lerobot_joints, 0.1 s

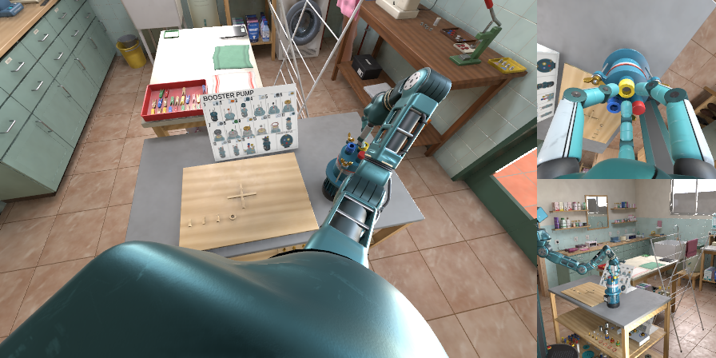R joints 1 55 78 27 -101 149, 648 37 306, 0 0 -100, -74 -67 0, 26, tips 0 -22 151, 20 11 151, -17 10 151. Torso joints 693. Base. Head 34 57. Camera 88 40 795, 45 31 -84, 56 -83 0
{"j1.pos": 1.2, "j2.pos": 55.4, "j3.pos": 78.0, "j4.pos": 26.8, "j5.pos": -100.7, "j6.pos": 149.4, "grip.pos": 18, "thumb_x.pos": 0.0, "thumb_y.pos": -21.6, "thumb_z.pos": 150.7, "index_x.pos": 19.6, "index_y.pos": 11.3, "index_z.pos": 151.1, "middle_x.pos": -16.9, "middle_y.pos": 9.8, "middle_z.pos": 151.5, "t1.pos": 693.4, "forward.pos": 0.0, "left.pos": 0.0, "turn_left.pos": 0.0, "pan.pos": 34.4, "tilt.pos": 57.2}

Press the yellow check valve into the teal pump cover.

{"j1.pos": 2.6, "j2.pos": 57.3, "j3.pos": 76.7, "j4.pos": 31.5, "j5.pos": -101.8, "j6.pos": 144.5, "grip.pos": 18, "thumb_x.pos": 0.0, "thumb_y.pos": -21.6, "thumb_z.pos": 151.7, "index_x.pos": 19.6, "index_y.pos": 11.3, "index_z.pos": 152.1, "middle_x.pos": -19.9, "middle_y.pos": 11.8, "middle_z.pos": 151.5, "t1.pos": 693.4, "forward.pos": -0.1, "left.pos": 0.0, "turn_left.pos": 0.0, "pan.pos": 34.3, "tilt.pos": 57.2}
